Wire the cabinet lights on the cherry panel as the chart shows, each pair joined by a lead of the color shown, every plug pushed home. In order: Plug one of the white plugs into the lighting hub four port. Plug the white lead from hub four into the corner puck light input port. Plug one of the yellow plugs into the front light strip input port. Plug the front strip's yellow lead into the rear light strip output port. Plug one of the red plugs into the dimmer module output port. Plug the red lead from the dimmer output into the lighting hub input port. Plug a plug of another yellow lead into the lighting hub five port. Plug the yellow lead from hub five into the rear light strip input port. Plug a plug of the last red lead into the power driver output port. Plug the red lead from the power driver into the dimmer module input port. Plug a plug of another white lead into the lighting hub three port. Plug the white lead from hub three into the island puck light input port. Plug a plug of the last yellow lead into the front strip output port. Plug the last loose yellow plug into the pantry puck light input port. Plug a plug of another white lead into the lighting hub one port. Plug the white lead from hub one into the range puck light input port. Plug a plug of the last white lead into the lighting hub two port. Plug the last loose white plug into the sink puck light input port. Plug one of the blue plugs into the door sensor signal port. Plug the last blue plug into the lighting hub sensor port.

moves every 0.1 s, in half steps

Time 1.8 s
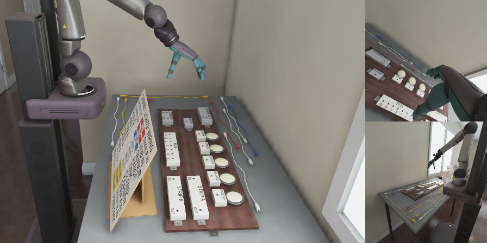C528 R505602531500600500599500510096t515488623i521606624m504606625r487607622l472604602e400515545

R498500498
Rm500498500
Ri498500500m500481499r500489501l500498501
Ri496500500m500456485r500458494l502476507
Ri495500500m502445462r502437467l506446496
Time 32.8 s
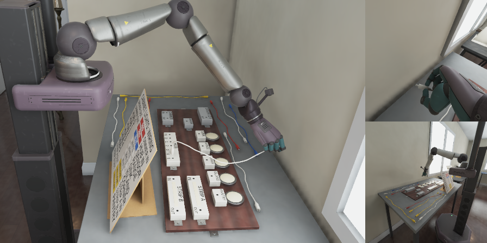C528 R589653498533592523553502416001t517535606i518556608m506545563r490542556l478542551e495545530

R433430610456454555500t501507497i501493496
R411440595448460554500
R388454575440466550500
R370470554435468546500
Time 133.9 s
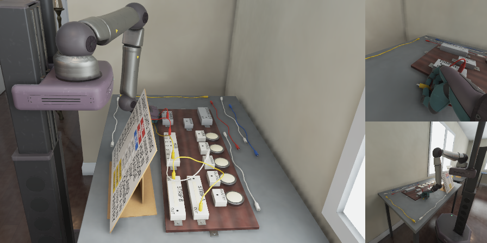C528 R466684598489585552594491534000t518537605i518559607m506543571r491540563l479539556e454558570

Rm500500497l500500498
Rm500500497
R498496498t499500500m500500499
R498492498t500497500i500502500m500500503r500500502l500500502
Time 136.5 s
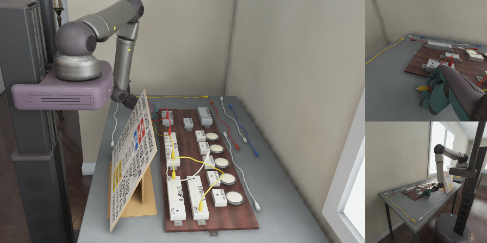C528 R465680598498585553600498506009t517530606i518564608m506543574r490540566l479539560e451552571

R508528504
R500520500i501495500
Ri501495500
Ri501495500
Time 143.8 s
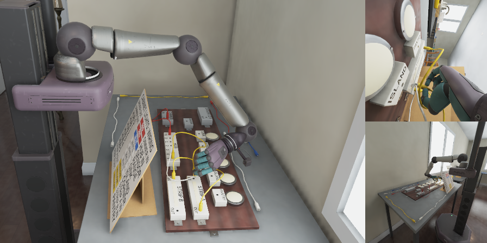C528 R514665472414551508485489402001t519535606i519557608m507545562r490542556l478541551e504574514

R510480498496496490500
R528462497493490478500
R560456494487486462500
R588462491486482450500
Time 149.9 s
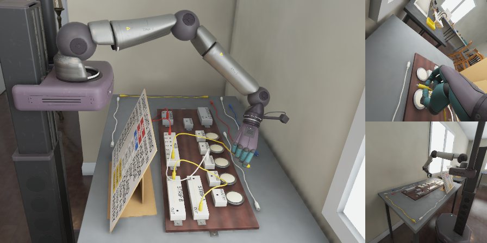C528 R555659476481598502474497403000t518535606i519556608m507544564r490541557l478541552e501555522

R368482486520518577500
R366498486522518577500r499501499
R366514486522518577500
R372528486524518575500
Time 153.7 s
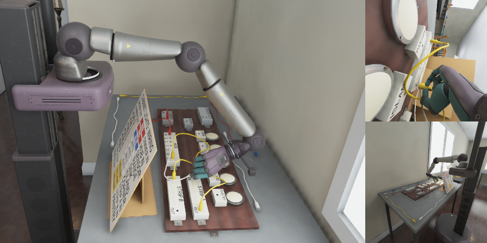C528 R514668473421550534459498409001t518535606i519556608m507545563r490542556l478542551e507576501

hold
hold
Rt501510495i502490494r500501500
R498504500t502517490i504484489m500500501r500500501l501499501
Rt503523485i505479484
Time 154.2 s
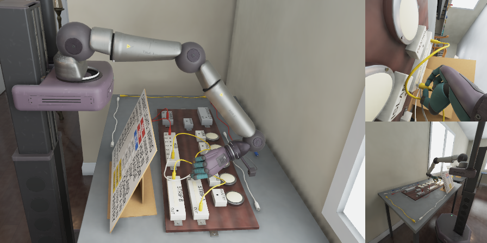C528 R514668473421550534459498409000t518535606i519556608m507545563r490543556l478542551e507576501

R498506500
R498506500i505478483m500500499r500501499l500501499
R498508502
Rt504523485
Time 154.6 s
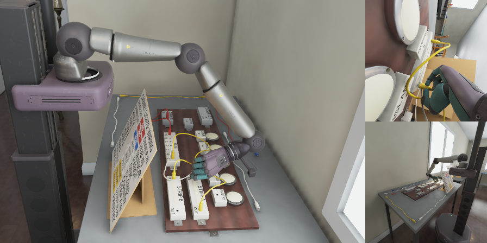C528 R514669473421550534459498409000t517536606i518556608m507545563r490543556l478542551e507577501

hold
R500504500502500498500
hold
hold
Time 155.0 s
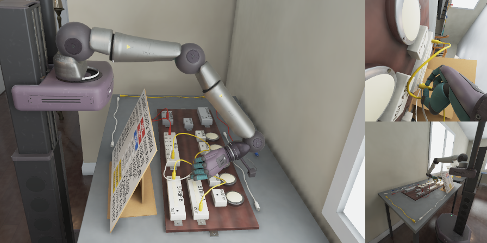C528 R514669473421551535459498409000t517536606i518556609m507544563r490543556l478542551e507577501

hold
R500508502
R500512504
R500516504
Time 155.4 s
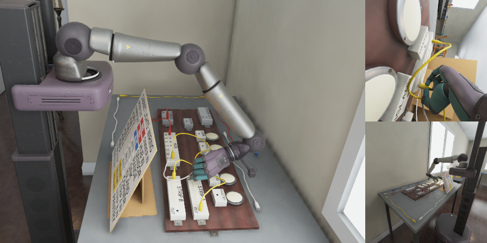C528 R514670473421551535459498409000t516536606i518557609m507544563r490543556l478542551e507578501

R500518502
R502518502
hold
hold
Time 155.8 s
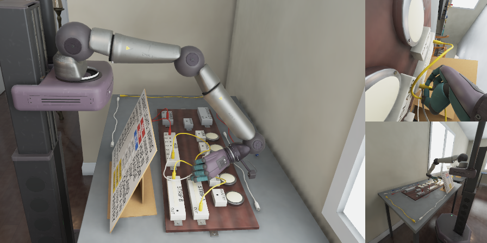C528 R514671473421551535459498409000t516536606i518557609m507544563r490543556l478542551e506579500

hold
hold
R498504500t505520487i505479484m500500501
R498500500t503509494i502490492m500499505r500498504l500500502
R498498500500500500500t502497500i500504498m499499506r500497508l501497505
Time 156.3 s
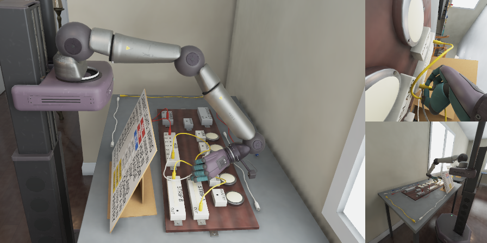C528 R514671473421551535459498409000t516536606i518557608m507544566r490542558l478542552e506579500

R500496498t502491502i499510499m499498508r500498506l501497508
R510478494t501490503i499511500m500500504l501498506
R520460487500502498500t500492502m500500503r500500502
R528446485496506488500t500498499i500502500m500501503r500500502
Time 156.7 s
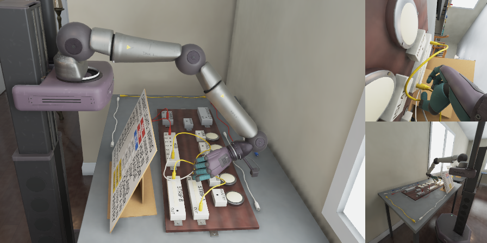C528 R517667472422551535458498409014t517527608i517568608m506543572r490540564l479539559e507578500

R532440485491510476500i500499500r500500502l500500501
R532428487483516461500r500500502
R532414491478520451500t500502500i500499500
R528398495472524443500t500505499i500496499r500500501l500500499
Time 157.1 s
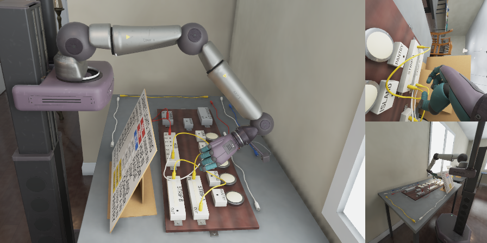C528 R523656470438570536450500413012t518528606i517567608m506543574r490540566l479539560e507562502

R524386501466526437500t500502500i500497500l501500500
R514378508462530435500t500504498i501495498m500500499r500500499l500500499
R504378514462530437500t500499500i500499500m500500501r500500501l500500501
R489394524464528443500t500502499i501496499m500500499r500500499l500500499
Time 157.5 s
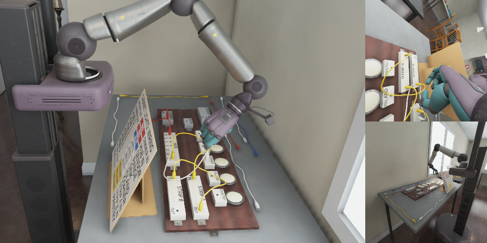C528 R527638471472593526437503422007t518531605i518563607m506543574r490540566l478539560e499534512

R477416527466526451500t500498501i500501501m500500501r500500501l500500501
R469452529469522461500t500499501
R465482527475518471500
R473498517483510483500
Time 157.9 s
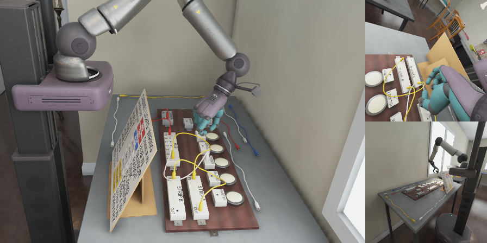C528 R523631476496599512429505430008t518530606i518563607m506543574r490540567l478539560e486520524

hold
hold
hold
hold
B500501500
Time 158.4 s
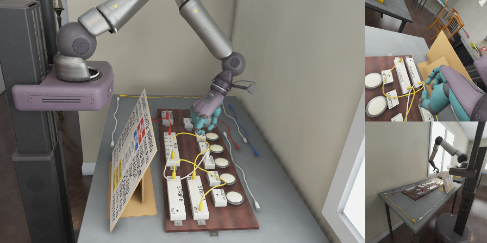C528 R522631476498600509428505430008t518530606i518563607m506543574r490540567l478539560e484519527

B501506500
B502516500
B503528500
R498500506 B504539500
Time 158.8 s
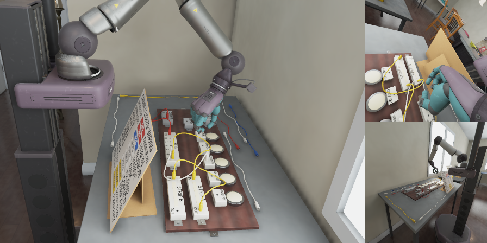C528 R522631482497600509428505430008t518530606i518563607m506543574r490540567l478539560e485519533

B505547501
B505554501
B506559501
B507562500
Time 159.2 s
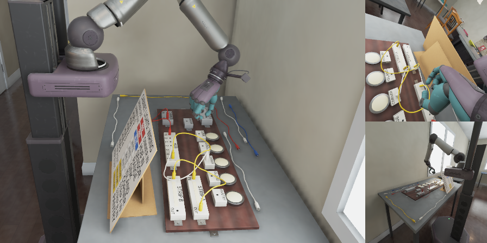C528 R522631506497600509429505430008t518530606i518563607m506543574r490540567l478539560e484520557

B507563500
B506562501
B506559501
B506553501
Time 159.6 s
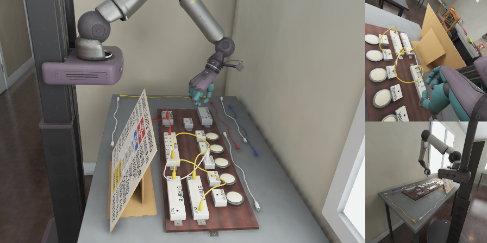C528 R522631534497600509429504430008t518530606i518563607m506543574r490540567l478539560e484520584

B505545500
B504536500
B503526500
B501515500
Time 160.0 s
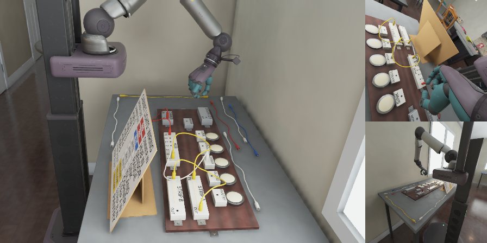C528 R522631551497600509429504430008t518530606i518563607m506543574r490540567l478539560e484520601

hold
hold
hold
hold
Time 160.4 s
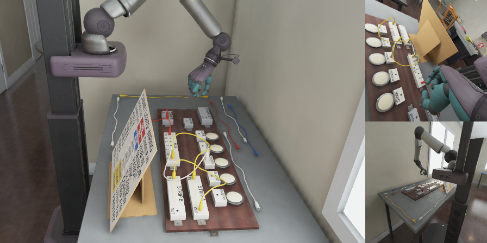C528 R522631551497600509429505430008t518530606i518563607m506543574r490540567l478539560e484520602

hold
hold
hold
hold
R500488502508494490500
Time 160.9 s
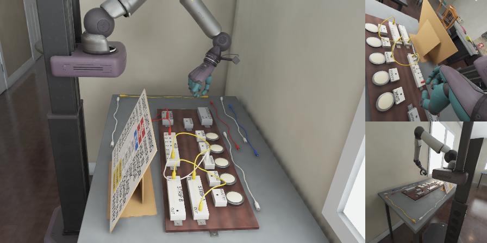C528 R522631552497600509429504430008t518530606i518563607m506543574r490540567l478539560e484520602

R502476508519488479500
R502464514529480465500
R501458518538476455500
R503456522544476448500
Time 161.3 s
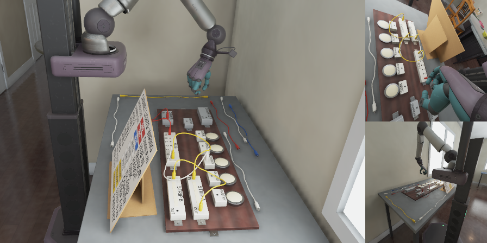C528 R523627555511597523438525426008t518530606i518563607m506543574r490540567l478539560e477508597

R507458526548478442500
R515464531548482438500
R525472539546486434500
R542488548536494433500
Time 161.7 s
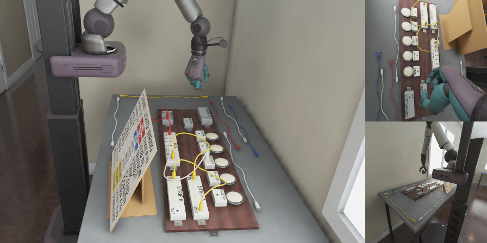C528 R526621561537578550461562432008t518530606i518563608m506543574r490540567l478539560e466494580

R560508550522502435500
R570530545502510444500
R573548535486518453500
R577566525467528463500e587564487
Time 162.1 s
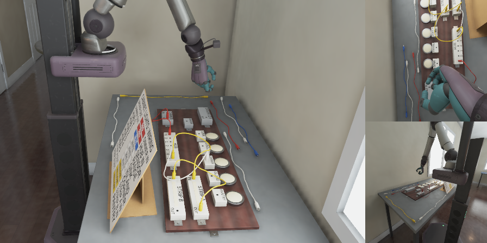C528 R538623569561559553482575437008t518530606i518563608m506543574r490540567l478539560e469494565

R584580515455536468500e604590548
R588594499447546474500e613616590
R589602483447552482500e608636604
R581608463452558490500e599648586
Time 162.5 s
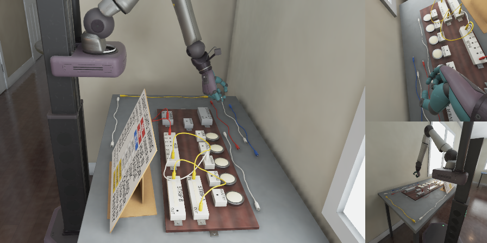C528 R554637568579558522477560423008t518530606i518563608m506543574r490540567l478539560e486510574

R572610451460560501500
R560614444464564513500
R548616444467566523500
R532610445475564535500
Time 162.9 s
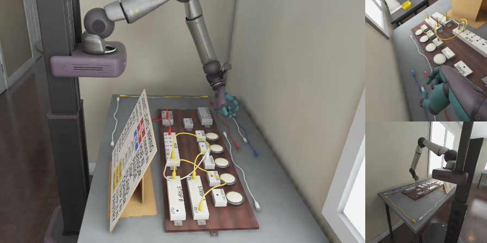C528 R566654558577561481449541424008t518530606i518563608m506543574r490540567l478539560e500536580

R520598449484558545500
R510580454496550550500
R503564458504542550500
R499548464511532542500
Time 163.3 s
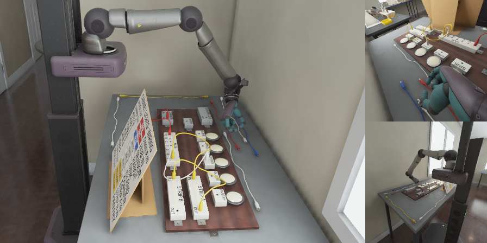C528 R568669550550575457421519442008t518530606i518563608m506543574r490540567l478539560e507561573

R499534472513524534500
R499520480509514522500
hold
hold
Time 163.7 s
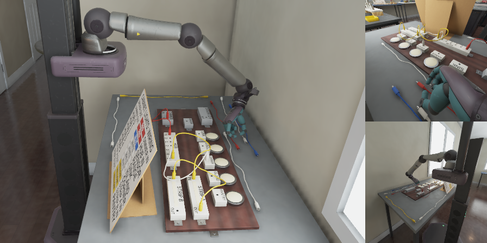C528 R567674546533584457413509451008t518530606i518563608m506543574r490540567l478539560e507574569

hold
hold
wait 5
R493522478
R489544462
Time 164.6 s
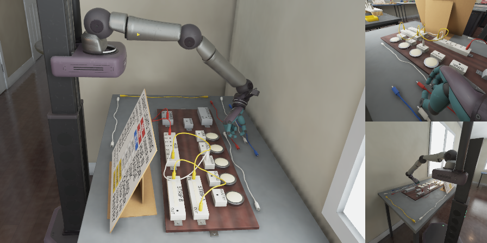C528 R567675545532584457413509451008t518530606i518563608m506543574r490540567l478539560e507575569

R489552462
R493544476t500505500i500495500
R496528490
R496520496i500495500
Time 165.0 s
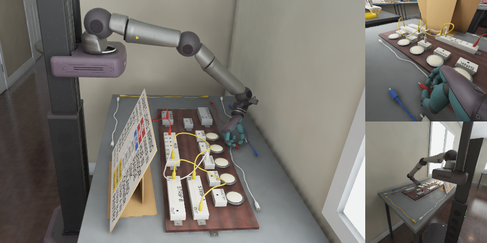C528 R566683541532584457413509452003t518533606i518560608m506543574r490540567l478539560e506582567

Rt500502500i501495500
R498504500t500497500i501495500
Rt500499499i500498499r500500499l501500499
Rt500503498i500496498m500500498r500500497l501500498
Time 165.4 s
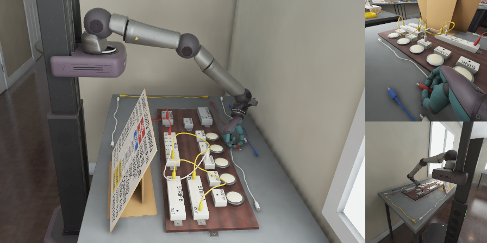C528 R566684541532584457413509452002t518533606i519556608m506543574r490540566l479539560e506584567

Rt501507497i501494497m500500497l501500497
Rm500500497r500500497
Rt500506498m500500497r500500497l501500497
Rt500507497m500500497r500500497
